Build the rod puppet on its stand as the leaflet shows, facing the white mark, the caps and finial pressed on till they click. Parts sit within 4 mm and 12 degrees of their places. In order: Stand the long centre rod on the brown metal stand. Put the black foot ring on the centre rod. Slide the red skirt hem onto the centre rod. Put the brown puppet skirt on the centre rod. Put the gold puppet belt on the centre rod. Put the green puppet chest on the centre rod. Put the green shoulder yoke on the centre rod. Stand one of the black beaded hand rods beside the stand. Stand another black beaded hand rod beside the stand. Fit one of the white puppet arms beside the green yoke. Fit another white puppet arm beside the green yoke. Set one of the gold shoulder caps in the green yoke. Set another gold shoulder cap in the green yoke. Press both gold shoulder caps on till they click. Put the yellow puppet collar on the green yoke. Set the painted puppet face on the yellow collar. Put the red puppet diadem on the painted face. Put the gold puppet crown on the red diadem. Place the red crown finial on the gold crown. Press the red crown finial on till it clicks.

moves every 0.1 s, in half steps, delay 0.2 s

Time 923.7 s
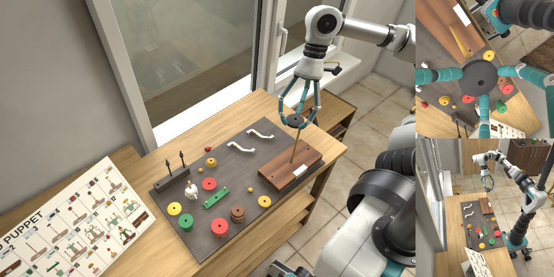C550 R555667399482592466457462418047t500462680i524512701m478512701e652627413

R512500503
R525504509
R534506513
R537506513
R528506509
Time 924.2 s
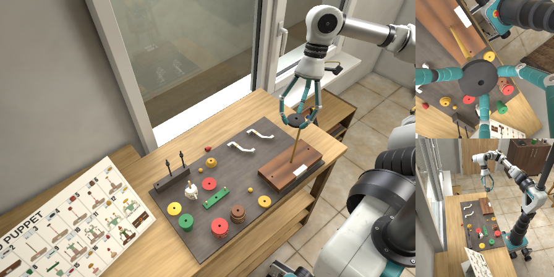C550 R557667400482592466457462418047t500462680i524512701m478512701e654629412

R518508505
R512510500
R506512499
R502514497
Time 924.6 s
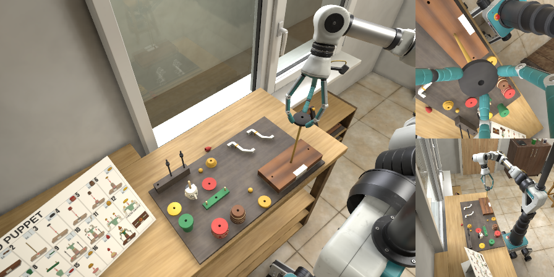C550 R562669402482592466457462418047t500462680i524512701m478512701e657631411

R499518497
R499524497
R499534497
R499548497
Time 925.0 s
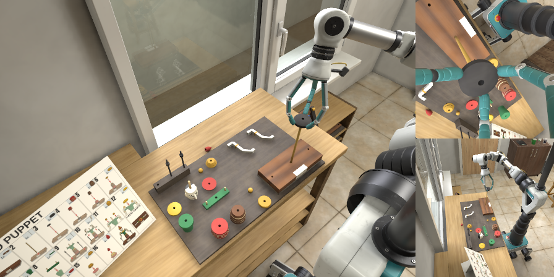C550 R562671402482592466457462418047t500462680i524512701m478512701e658632410

R499566497
R499590497
R499612497
R501630496
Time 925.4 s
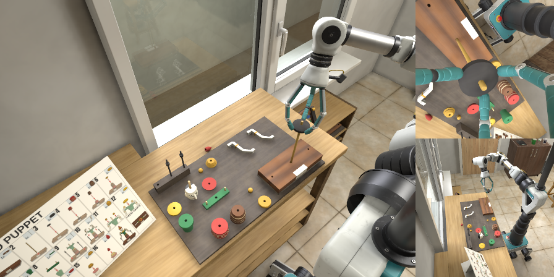C550 R562680402482592466457462418047t500462680i524512701m478512701e659635409

R501640496
R501642496
R501638496502502501500
R499624497
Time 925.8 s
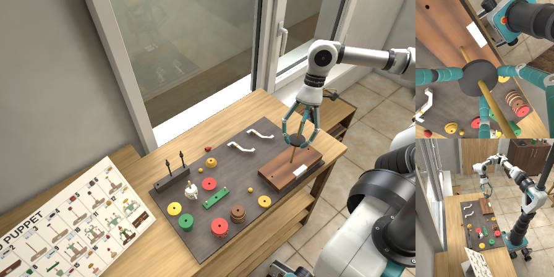C550 R562700402483592466457462418047t500462680i524512701m478512701e661640408

R501606496
R499582497
R501560498
R501536498
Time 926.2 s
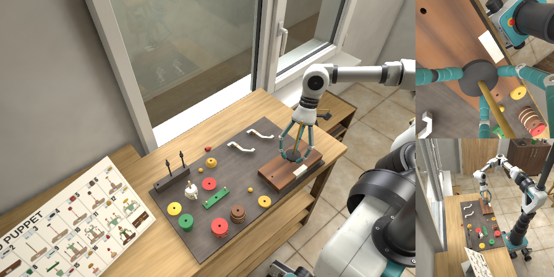C550 R562718402482592466456461419047t500462680i524512701m478512701e661642408

hold
R499504497
hold
hold
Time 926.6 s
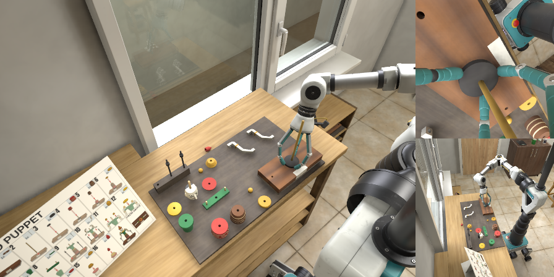C550 R562727402482592466456462419047t500462680i524512701m478512701e661643409

hold
Rt500502500i497498499m503497499
Rt500499500i500500501m500500501
R499490497t500500502i501500500m499500500
R499472497
R499452497
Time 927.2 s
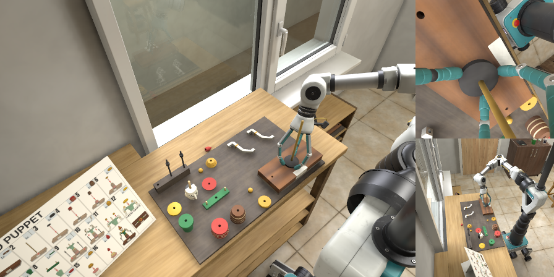C550 R562726402482592466456462419049t500461681i525513702m477513702e661643409

R499432497i499499500
R501428496m501499500
R499432497
R499450497t500501499
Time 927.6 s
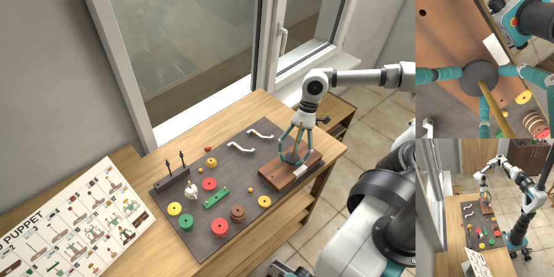C550 R562720402482592467456462419050t500461683i525513701m476513701e662642408

R499468497m502499499
Ri498499499
hold
hold
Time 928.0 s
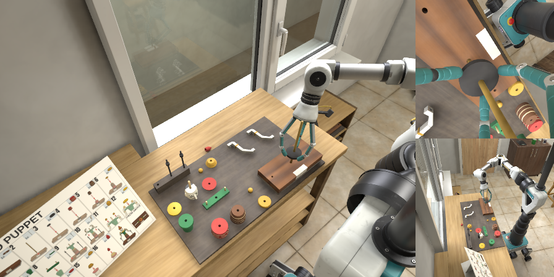C550 R562712402482592467456462419049t500461682i525513702m477513701e662641407

hold
Rt500500501i500500501m500500501
Rt500492506i508505502m492505502
Rt500474515i527516504m472516504
Rt500458516i545527501m454527501
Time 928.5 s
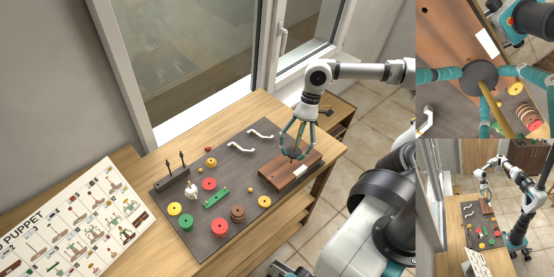C550 R562712402482592466456462419051t500460683i526513702m476514702e662641407

Rt500458509i546527496m453527496
R499498497t500476502i529518494m470517494
Rt500489499
hold
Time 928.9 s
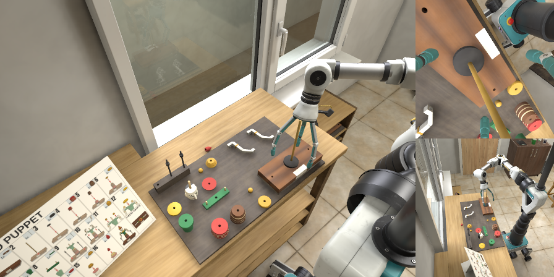C550 R562712402482592466456462419165t500409700i577544702m424544702e662641407

hold
R499476497t500503500i498499500m502499500
R499448497t500509500i493496500m507496500
R499410497t500512500i490494500m510494500
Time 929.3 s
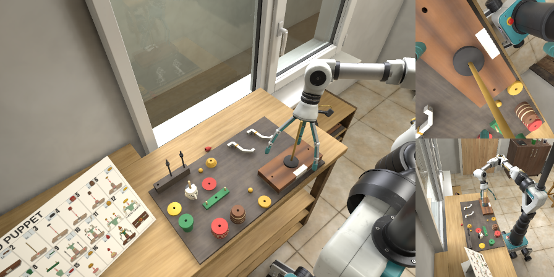C550 R562712402482592466456462419175t500404699i583548700m417548700e662641407

R499382497t500511500i491495500m510495500
R499354497t500511500i491495500m510495500
R498336496t500511500i491495500m509495500
R496326495t500511500i491495500m509494500
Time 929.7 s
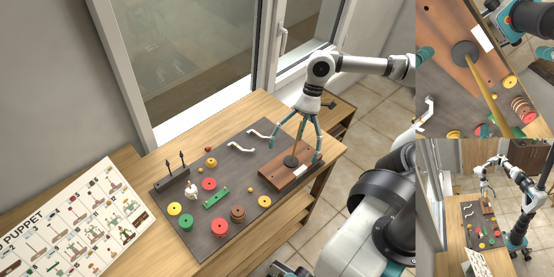C550 R562698402482592467456462419150t500419700i571541700m430541700e662639408

R489330488t500511500i491495500m509494500e464456522
R462366463498496499500t500511500i491495500m509494500e447444530
R429416437501494498500t500511500i491494500m510495500e431446539
R403486415502492497500t500511500i491494500m510495500e419452543
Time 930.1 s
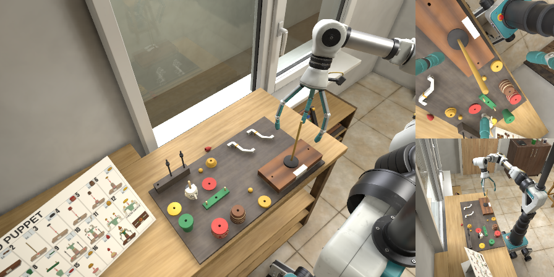C550 R561672401481593467456462419120t500435700i559534700m442533700e656632412

R388540405504492498500t500512500i491494500m510494500
R387578402503492499500t500512500i490495500m510494500
R387594402503492499500t500512500i490495500m510494500
R387602402502490501500t500505500i490494500m509495500e383490540
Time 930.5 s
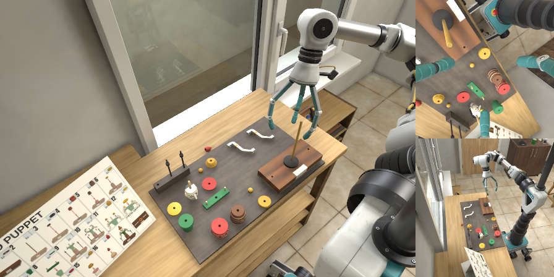C550 R547669389485593468459464416090t500451700i547527700m455526700e640625419

R387604402503490499500t500504500i496497500m504497500e368488537
R387604402503490502500i496497500m503498500
R389604403504490501500t500506499i494497499m506497499
R389604403503492502500t500501500i498499500m501500500
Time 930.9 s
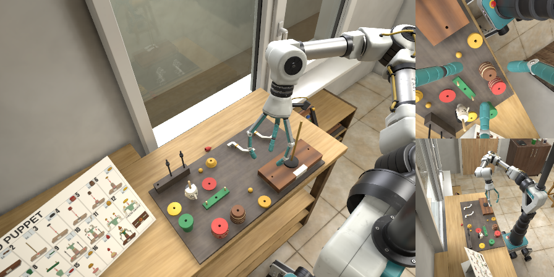C550 R529685374488594468463466414070t500460700i537521700m464520700e618622426

R389604403502492501500t500499500
R391600407502492501500i501501500
R396598410502492501500e343528483
R409588421503494502500e361530475
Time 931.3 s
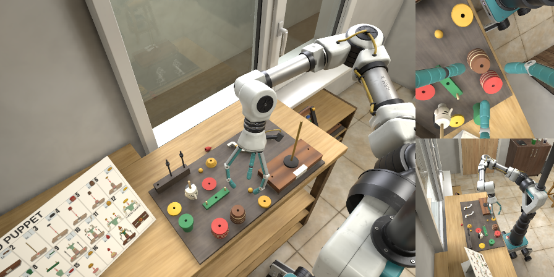C550 R511702360490595469467468411065t500461700i534520700m466520700e590624427

R424578433503496502500e388526474
R445564449e421528479
R461548465502498501500e447528486
R478532479e471522493
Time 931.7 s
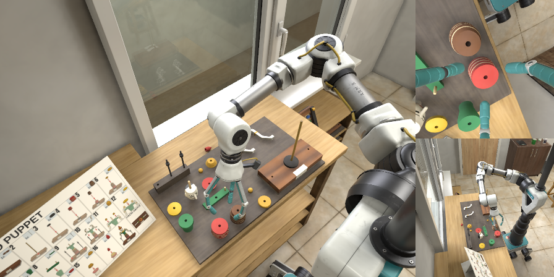C550 R497716348491595470470469410066t500461699i534520700m466520700e569628423

Re488512497
hold
hold
hold
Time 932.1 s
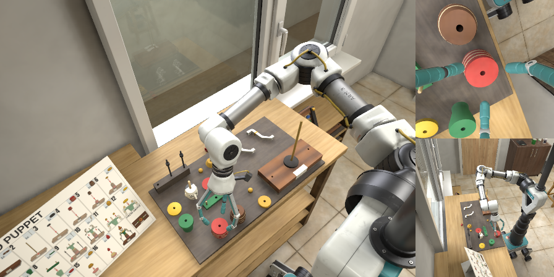C550 R493721345491595470471469409066t500461699i534520700m466520700e565630422

hold
R501514498
R501530498
R501546498
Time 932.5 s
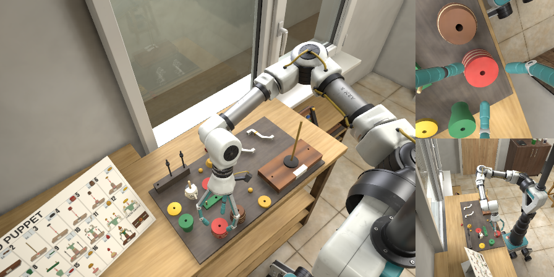C550 R493721344491595471471469409066t500461699i534520700m466520700e565630422

R499550497
R499544497
R499534497
R499520497
